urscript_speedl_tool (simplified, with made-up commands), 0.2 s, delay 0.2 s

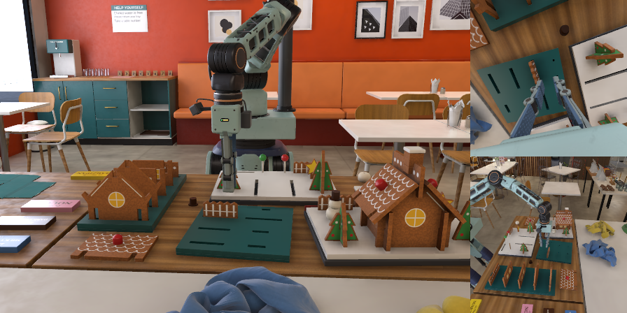R -15 290 938, 1 100 1, 15 -1 99, 25. Base. Camera 382, 0 24 97, 100 1 0

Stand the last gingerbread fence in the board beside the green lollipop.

speedl(in_tool([0.015, -0.027, 0.018, 0.00, 0.00, 0.00]), a=5)
rq_move(209)
set_base([0.000, 0.000, 0.00])
